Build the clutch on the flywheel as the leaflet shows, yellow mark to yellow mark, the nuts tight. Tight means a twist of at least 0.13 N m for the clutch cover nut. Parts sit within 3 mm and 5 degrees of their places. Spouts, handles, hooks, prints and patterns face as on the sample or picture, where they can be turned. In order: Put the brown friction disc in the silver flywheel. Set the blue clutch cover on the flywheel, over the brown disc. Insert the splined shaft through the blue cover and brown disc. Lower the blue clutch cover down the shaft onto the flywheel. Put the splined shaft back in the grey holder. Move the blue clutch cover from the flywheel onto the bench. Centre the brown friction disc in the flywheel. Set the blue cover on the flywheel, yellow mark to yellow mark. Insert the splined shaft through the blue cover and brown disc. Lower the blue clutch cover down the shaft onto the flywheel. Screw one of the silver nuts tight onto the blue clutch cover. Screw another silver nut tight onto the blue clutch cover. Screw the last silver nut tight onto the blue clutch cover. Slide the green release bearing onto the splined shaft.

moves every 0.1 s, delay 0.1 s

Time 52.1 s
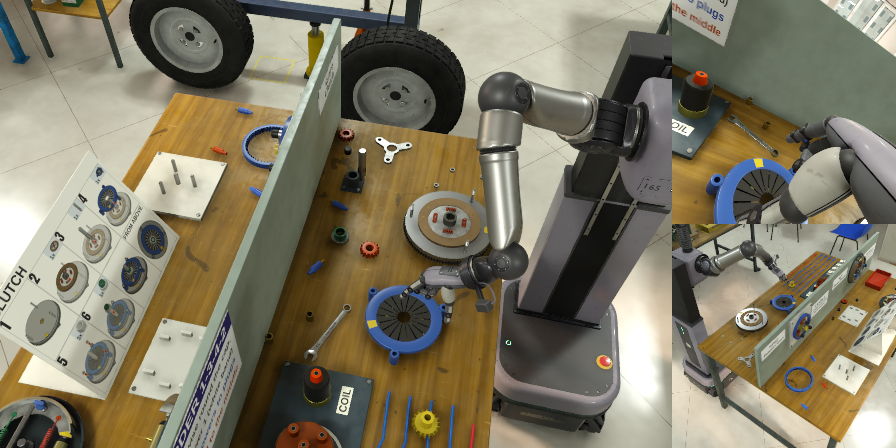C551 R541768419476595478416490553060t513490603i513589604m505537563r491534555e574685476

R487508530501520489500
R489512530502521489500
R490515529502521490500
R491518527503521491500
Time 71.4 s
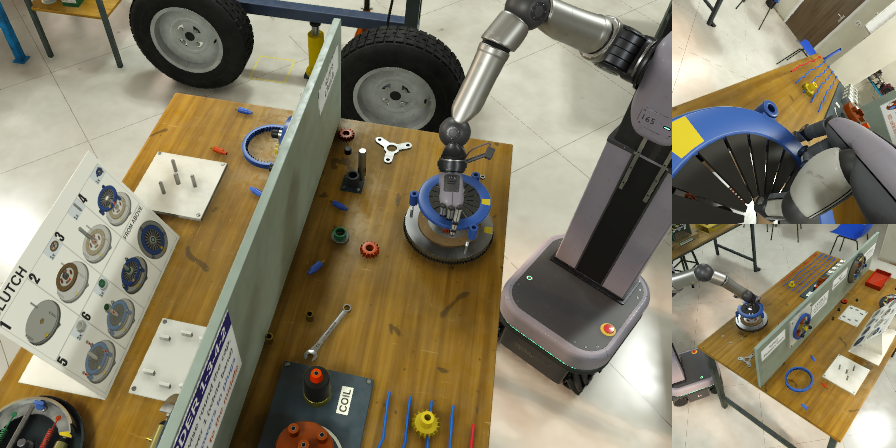C551 R566781485505600495486496401030t515518597i513582605m505538553r491537547e600685549

hold
hold
hold
hold
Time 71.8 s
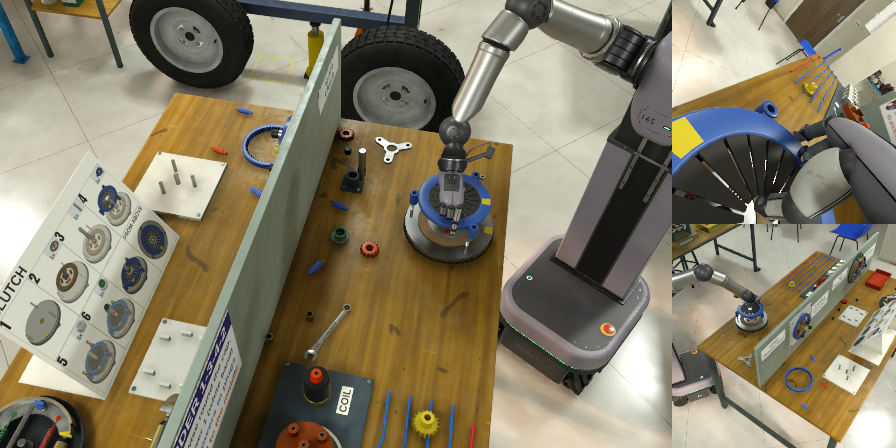C551 R566781485505600495486496401030t515518597i513582605m505538553r491537547e600685549

R502497500502499499500
R502500499502498499500
R502503499
R502503499
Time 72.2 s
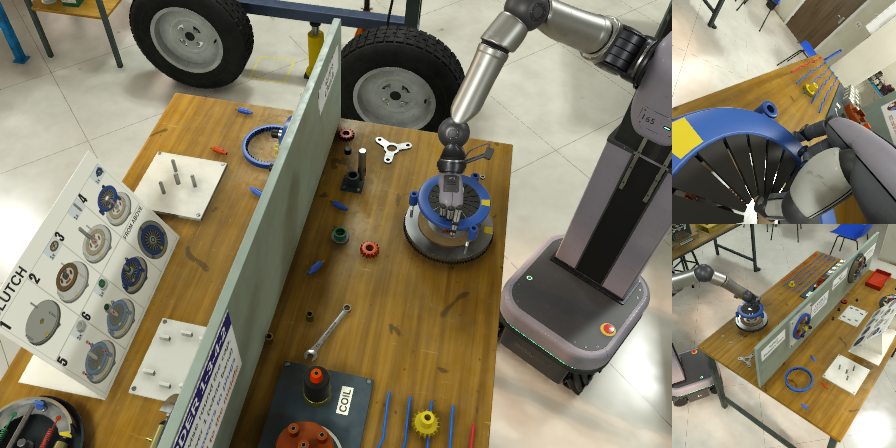C551 R566783484506600495487496401030t515518597i513582605m505538553r491537547e599687549

R503502500
R503501500
hold
R503498501
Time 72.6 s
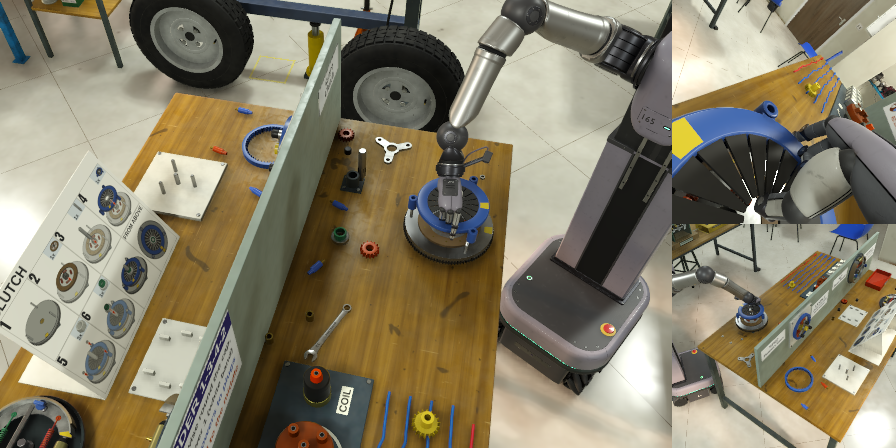C551 R566784484505600494488495401030t515518597i513582605m505538553r491537547e598689549

hold
hold
R502503500501500501500t499506499i500485502
Rt500500501i500500501
Rt500498499i500501500
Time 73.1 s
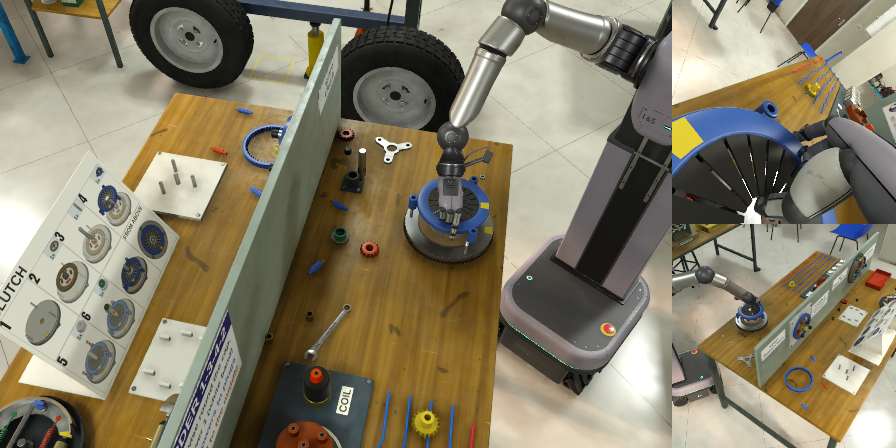C551 R566784484505600493487494401032t515517598i512585605m505538553r491537547e598689549

R502503501t500497498i500500501
Rt500496498i500498501
Rt500494497i501501500m500499502r500499502
R502502502t498485499i501502499m500499506r500499504
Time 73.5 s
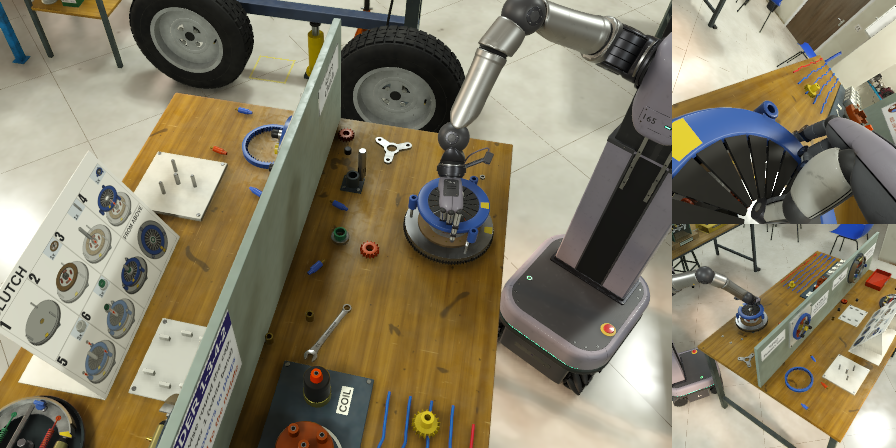C551 R566785484504600494488495401038t515512596i512588604m505538553r491536547e598689549

Rt498477505r500499504
Rt497480507m500501507r500499505
Rt499488506m500500508r500499504
R502500502t501497502m500500507r500499504
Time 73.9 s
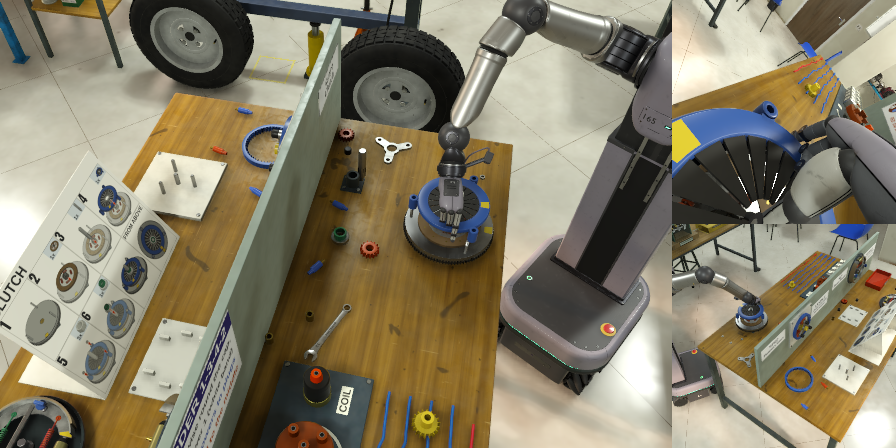C551 R566785484504600495488495401061t512489602i513588604m505537561r492535553e598689548

R502498502t501502501i500502499m500500506
R501496501t500501500m500501504
R501495501
R501494501i499503499m500501501
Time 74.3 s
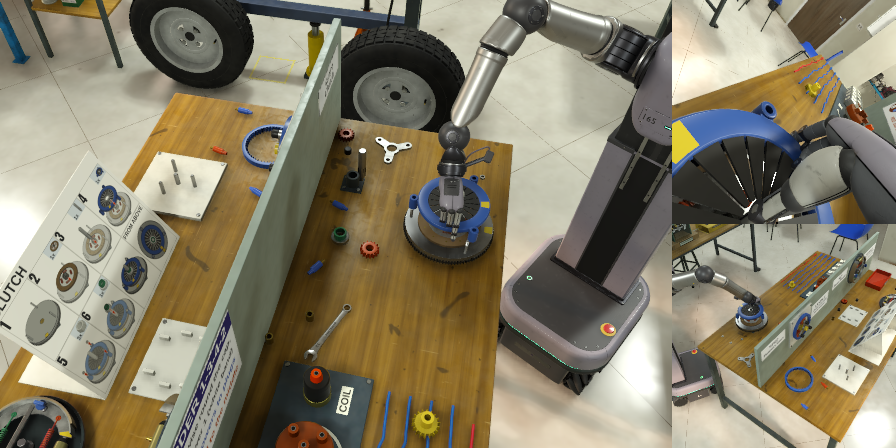C551 R566784484505600495488496401061t513489603i513588604m505537567r492534555e599688548

R501493501t500501501m500500498
R502491500m500499496
R502487500i500501500
R502481499i500499501e508486497
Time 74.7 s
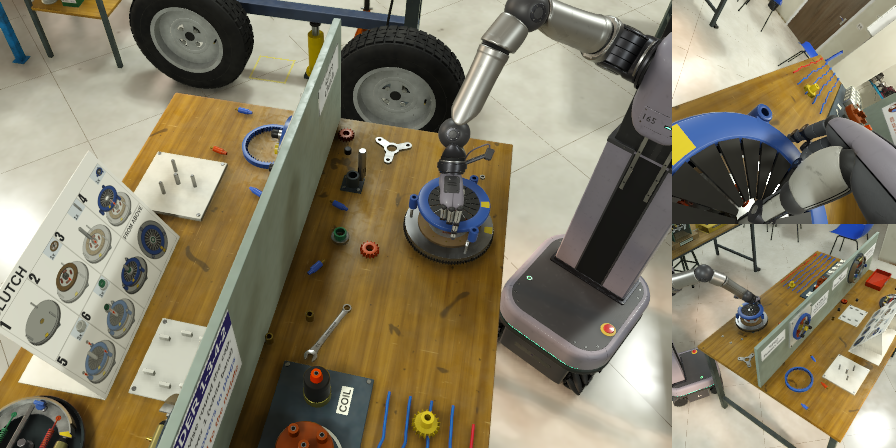C551 R566781485505600495488496401061t513490603i512590603m505536564r492534555e600686548

R502475500t500499500m500500499e511481497
R502466500e515476497
R501462500e517475498
R501469500e514481498
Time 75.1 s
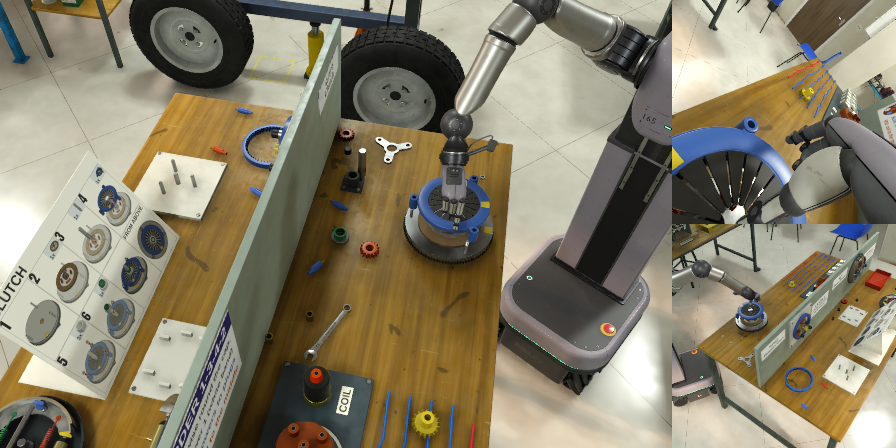C551 R566772484505600495488496401060t513489603i513587604m505536563r492534555e604679548

hold
hold
hold
hold
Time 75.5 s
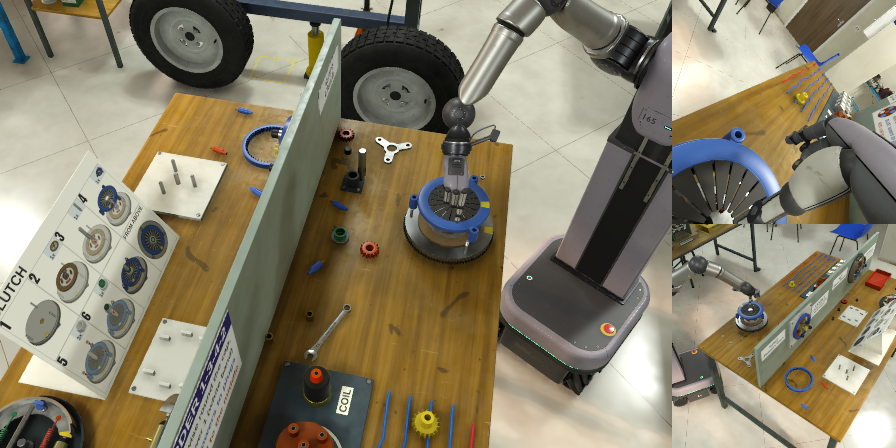C551 R566768484505600495488496401060t513489603i513587604m505536563r492534555e606677547

hold
hold
hold
R501500499
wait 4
Ri501502499m500500503
Ri504502500m499502517
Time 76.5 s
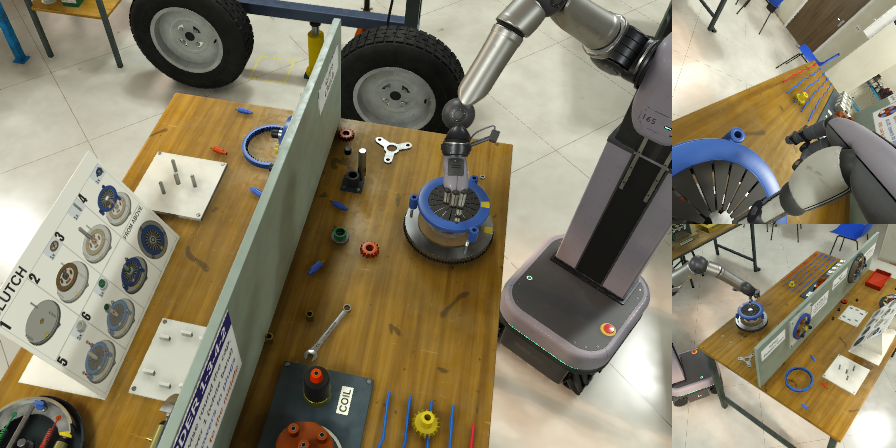C551 R566768484505600495488496401060t513489603i513587604m505536563r492534555e606677547

Ri506502500m499520535
Ri506503500m500546538
Rm501545525
Rm501531508
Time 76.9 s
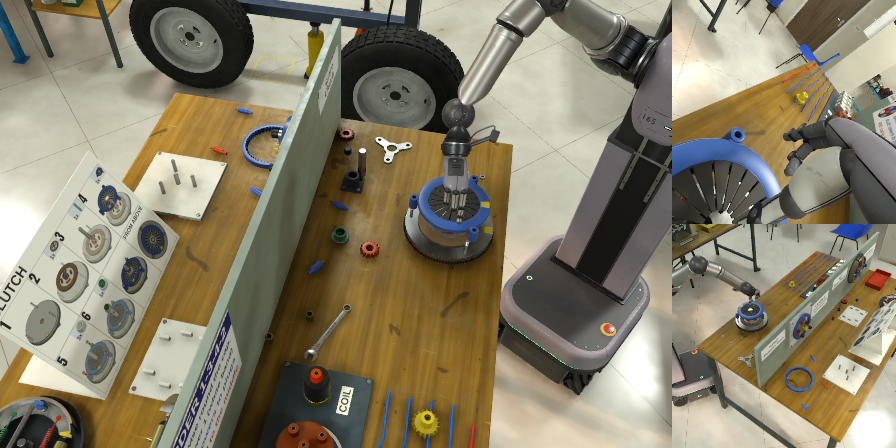C551 R566768484505600495488496401074t513489603i519588605m504564603r492534555e606677547

Rm501516500
Rm500509499
hold
Rt500502501i500499501m500499500
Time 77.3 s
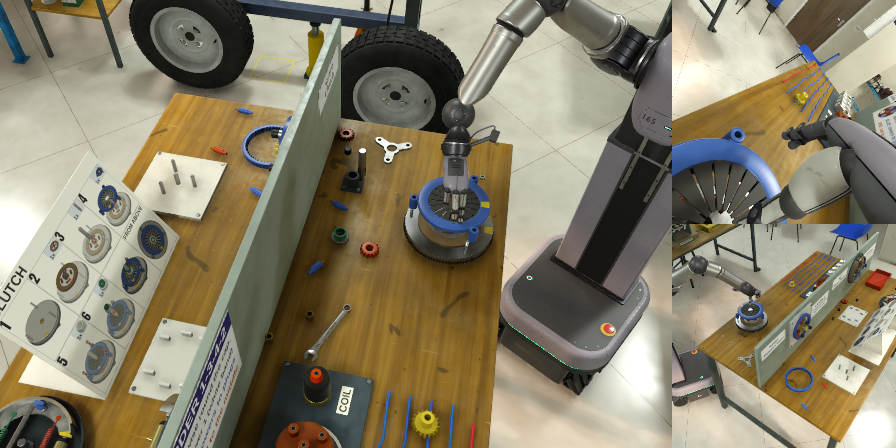C551 R566768484505600495488496401081t513489603i520588605m505589605r492534555e606677547

R491499506500505500500t500513501i500491500m500490500
R476500516501513500500t500511501i500488500m500488500
R461500526502520500500t500511501i500489500m500488500
R454500532502524500500i500488500m500488500
